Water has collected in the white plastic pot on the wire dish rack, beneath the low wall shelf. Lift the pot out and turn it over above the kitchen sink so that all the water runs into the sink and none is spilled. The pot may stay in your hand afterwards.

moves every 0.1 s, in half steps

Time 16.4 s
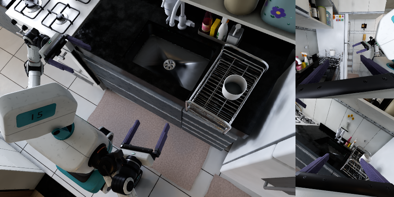C569 R473729305535536586591465478128e461762200 L396715377589510455457484411128e299774403

hold
R506504501
R516508502500504502500
R534516506500508504500
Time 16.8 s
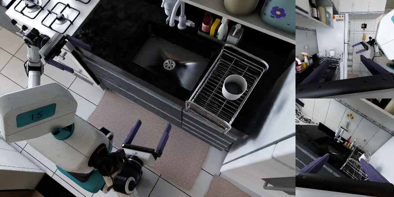C569 R475731306536537586591466476128e460762199 L396715377589510455457484411128e299774403

R555524510499512508500
R577528517501518510500
R592530523501522512500
R601528530500524514500
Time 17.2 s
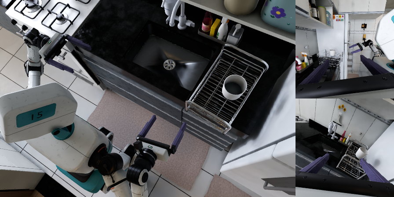C569 R492737310544541580590474464128e459759199 L396715377589510455457484411128e299774403

R605522536500526516500
R604514542498528516500e571452545
R601508546500530516500e587464564
R599504552500530516500e597478586
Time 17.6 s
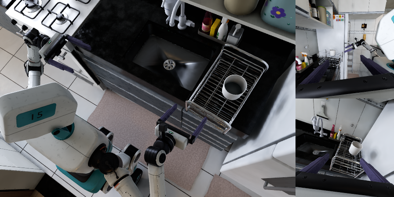C569 R515740320554548570583484447128e473750208 L396715377589510455457484411128e299774403

R596500555500532518500e604496609
R592496557500534518500
R588496560500534518500
R580498560502534518500
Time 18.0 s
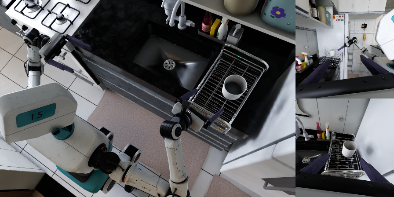C569 R534740332561557556570495429128e494751235 L396715377589510455457484411128e299774403

R568502554502534518500
R553506544500532518500
R538508537498528514500
R523508525499520510500
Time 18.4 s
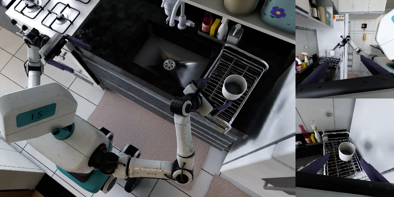C569 R545742341564565542553502415128e501752259 L396715377589510455457484411128e299773403

R513508514501514506500
R507504507
R502502502500502500500
R500500500
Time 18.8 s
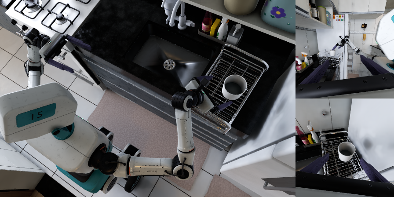C569 R546743343564566539549503413128e501751264 L396715377589510455457484411128e299774403

hold
R500498500500500500490
R506502503
R513510506
R527522511
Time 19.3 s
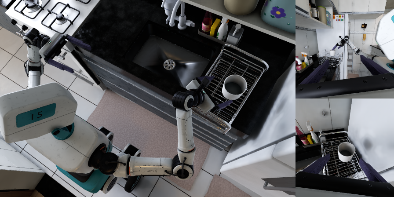C569 R547743343564566539549503413118e501752264 L396715377589510455457484411128e299774403

R540532517502500498500
R550542524
R555550527502500498500
R553550528
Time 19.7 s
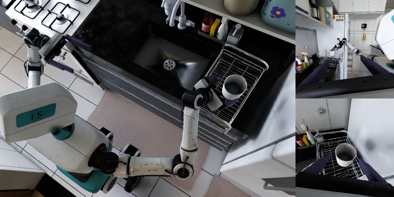C569 R556750347564566539549504413118e501755264 L396715377589510455457484411128e299774403

R547544528
R539538525
R534534520
R526526515
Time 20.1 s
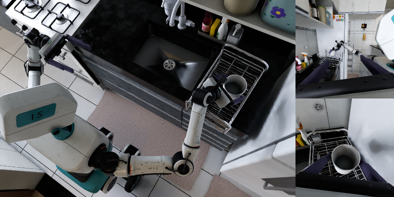C569 R566760353564565540549504413118e501758267 L396715377589510455457484411128e299774403

R521520510
R511512507
hold
R500500502
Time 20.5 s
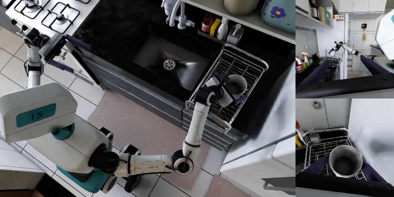C569 R569764355565565540549504413118e501759269 L396715377589510455457484411128e299774403

R500498500500500500460
R500500500500500500460
R500500500500500500460
R500500500
R500498500500500500460
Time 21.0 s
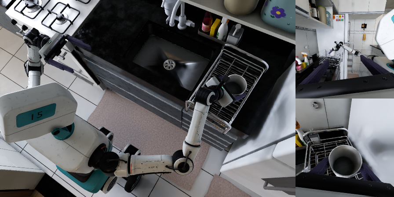C569 R570764355565565540549504413096e501759269 L396715377589510455457484411128e299774403

R500500500500500500490
R500498500500500500490
R498492500500500500490
R496482500
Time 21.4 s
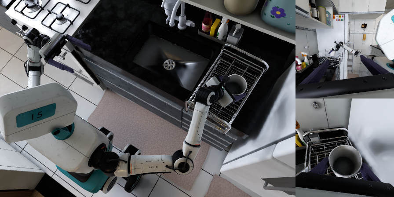C569 R569763355565565540549504413096e501758269 L396715377589510455457484411128e299774403

R492466499498496502500
R486452498494494503500
R476440501492492503500
R468438502492490503500
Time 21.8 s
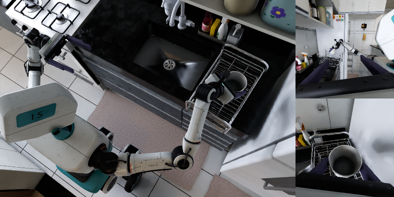C569 R567756355562568540552502415096e501753273 L396715377589510455457484411128e299774403

R468444502494492503500
R473456503496494504500
R482470502
R488482501
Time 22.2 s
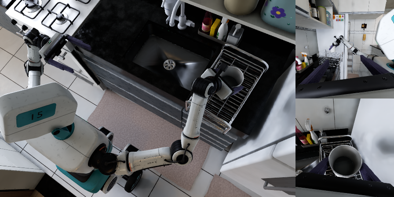C569 R560744355558571540557500418096e500748278 L396715377589510455457484411128e299774403

hold
hold
R500498502
R491496507500498500500
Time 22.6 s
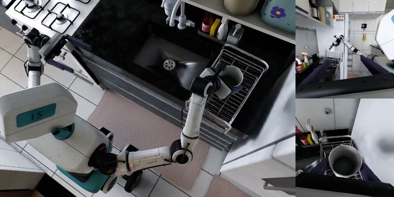C569 R560743355558571540557500418096e500747278 L396715377589510455457484411128e299774403

R480496516500494500500
R462494532500486500500
R446492546500480500500
R432494563500474500500
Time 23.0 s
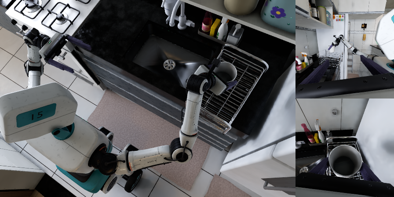C569 R552742362554571545564500423096e500747280 L396715377589510455457484411128e299774403

R423498574500470500500
R418506581500468500500
R418512581500468500500
R422518582502470500500
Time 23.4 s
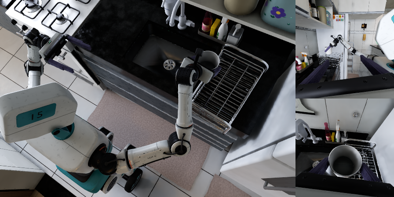C569 R537743377544571555578499438096e498748288 L396715377589510455457484411128e299774403

R426526582502470500500
R428534582500470500500
R430540581500470502500
R432548579502474504500
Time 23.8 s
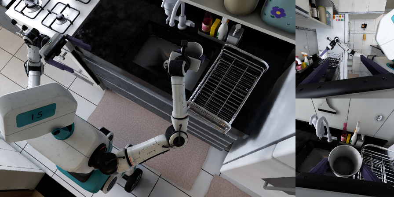C569 R519751397528571565592500460096e496751296 L396715377589510455457484411128e299774403

R437554575504480504500
R439560572507486509500
R442566568508490515500
R447572560510498521500
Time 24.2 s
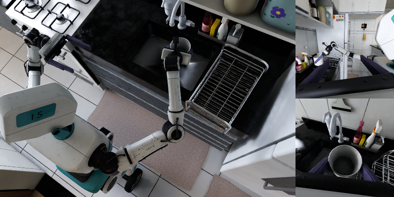C569 R505764413515570570595508471096e492759303 L396715377589510455457484411128e299773403

R452574551513508524500
R459564538515514526500
R471550523515518528500
R482532514513520530500
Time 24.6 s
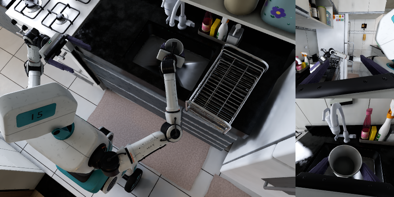C569 R497778421509565576589530464096e490770304 L396715377589510455457484411128e299773403

R491520507513522528500
R493514505513522528500
R495512506515522528500
R495508506515520528500
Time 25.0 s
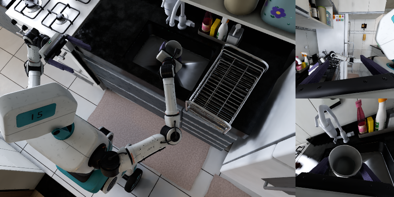C569 R495782423508558581573552455096e489777302 L396715377589510455457484411128e299774403

R496508504515520528500
R496506504515518528500
R496506504515518528500
R496506504515518530500
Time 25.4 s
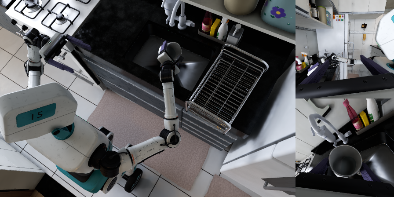C569 R494784424509551586553571453096e488784299 L396715377589510455457484411128e299774403

R496504504517516530500
R496502504517514530500
R498500504517514530500
R498498504516514532500
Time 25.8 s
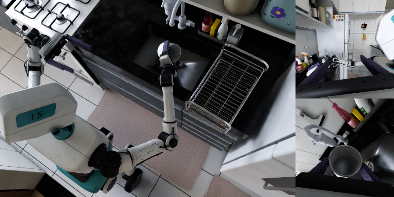C569 R493784425508542590529586458096e485791297 L396715377589510455457484411128e299774403

R498498502516514532500
R500498502517512530500
R498496502517512530500
R498494502516510532500
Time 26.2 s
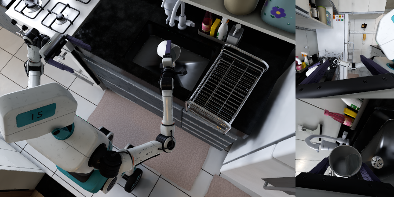C569 R493784425508534594506594466096e481798296 L396715377589510455457484411128e299774403

R498492502516510532500
R500492500516508534500
R500492500516508532500
R498490502518506532500
